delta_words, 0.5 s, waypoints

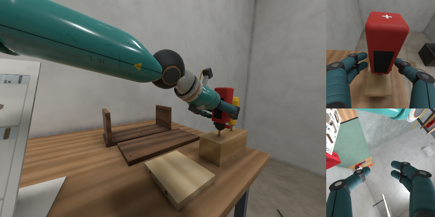R -281 -303 -7, -50 48 -73, 58 -44 -69, 44, tips 0 -31 145, 12 30 146, -12 30 146. L 179 65 335, 74 47 49, 55 0 -83, 57, tips 0 38 146, 12 -36 146, -12 -36 147. Base. Camera 209, 0 14 99, 100 0 0

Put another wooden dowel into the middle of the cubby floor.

R left 14 down 35 away 17 tipaway 36 ccw 8 tipleft 12 open 1t500500500i500500500m500500500 L up 1 open 1t500500500i500499500m500500500
